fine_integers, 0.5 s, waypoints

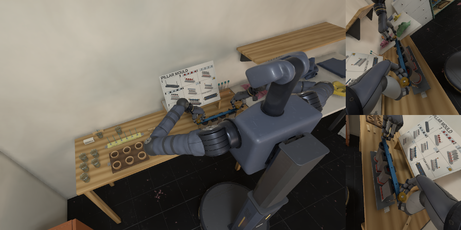R 448 -214 155, -1 -1 -100, 68 73 -1, 26, tips 13 27 124, 24 67 125, 6 68 125, -11 43 56, -22 42 51. L 447 91 157, 0 0 -100, -11 99 0, 26, tips 14 -27 124, 24 -67 125, 6 -68 125, -10 -43 56, -22 -42 51. Base. Camera -286 487 1097, 66 -20 -72, -37 -93 -8
44755,-21426,15514,-11452,-29229,177,2551,1339,2691,12401,2364,6720,12512,573,6764,12458,-1055,4258,5622,-2174,4162,5105,44727,9140,15695,1732,-31365,-75,2572,1424,-2696,12384,2385,-6698,12498,583,-6838,12498,-1033,-4317,5600,-2208,-4157,5094,0,0,0

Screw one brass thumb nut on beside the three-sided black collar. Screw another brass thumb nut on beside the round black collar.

44911,-21459,15577,2116,-31323,107,2440,1356,2809,12399,2363,6693,12509,579,6697,12455,-1078,4284,5594,-2126,4161,5100,44674,8963,15721,15229,-27453,-3,2411,1443,-2703,12384,2371,-6642,12486,583,-6638,12498,-1046,-4343,5589,-2159,-4135,5136,-8,0,-2
